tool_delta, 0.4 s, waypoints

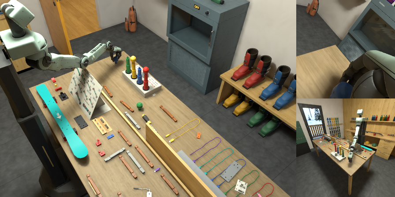R -307 1393 1924, 0 100 0, 55 0 84, 39, tips 20 24 149, 31 82 150, 8 82 150, -13 50 72. Base. Camera 2298, 0 71 71, 100 0 0

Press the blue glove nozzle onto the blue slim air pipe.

R425512434500500493485t500515497i499494498m500492498r500501496 B500500500
